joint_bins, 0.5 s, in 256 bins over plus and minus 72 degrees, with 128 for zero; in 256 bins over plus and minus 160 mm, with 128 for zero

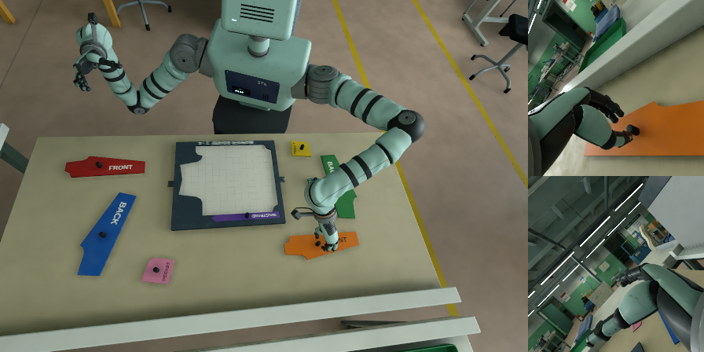R joints 29 39 66 137 -118 99 -121, 373 -350 1166, 39 91 10, 92 -40 3, 81, tips 13 -10 103, 18 89 104, 3 89 105. L joints 114 78 -111 110 -142 87 -94, 563 344 871, 0 0 -100, -66 -75 0, 24, tips 13 -21 105, 20 -58 106, 5 -58 105. Torso joints 156. Base. Camera 833 121 1692, -48 -1 -88, -22 97 11

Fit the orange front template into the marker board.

128 128 128 128 128 128 128 255 128 128 128 128 128 128 128 128 128 123 125 128 127 125 125 133 73 129 127 128 128 129 128 128 129 128 128 128 128 128
